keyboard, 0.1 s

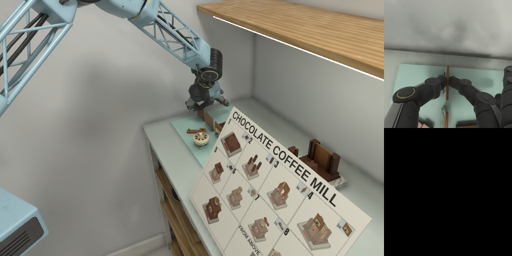R -10 568 1087, -15 82 56, 92 -9 38, 0, tips 0 -13 175, 30 109 170, 0 10 178, -30 107 171. Base. Camera 1438, -4 52 85, 100 8 0

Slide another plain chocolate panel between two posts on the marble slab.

> d2 r14 index 0 2 -1 ring 0 -1 1
